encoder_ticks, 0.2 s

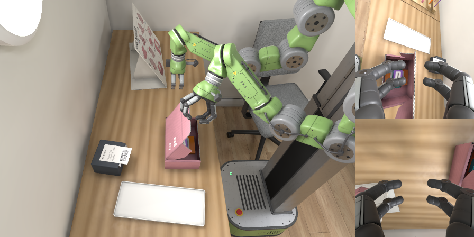R joints 10 1 55 57 120 148 21, 532 -275 141, 0 0 -100, 2 100 0, 46, tips 18 -31 131, 18 31 131, -18 31 130, -18 -31 131. L joints -43 -9 68 62 71 152 -36, 496 37 256, 43 49 -76, 88 -3 48, 34, tips 18 25 130, 18 -25 131, -18 -25 131, -18 25 130. Torso joints 754. Base. Camera 619 592 976, -8 -61 -79, -100 6 5
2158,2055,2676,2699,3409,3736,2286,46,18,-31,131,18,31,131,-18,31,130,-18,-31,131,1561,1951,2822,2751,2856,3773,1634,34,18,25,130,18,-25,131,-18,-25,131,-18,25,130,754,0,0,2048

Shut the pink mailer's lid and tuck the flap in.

2158,2054,2677,2700,3408,3737,2285,46,18,-32,131,18,31,130,-18,31,130,-18,-31,131,1590,1957,2759,2800,2923,3712,1671,25,18,21,130,18,-20,131,-18,-20,131,-18,20,130,754,0,0,2048
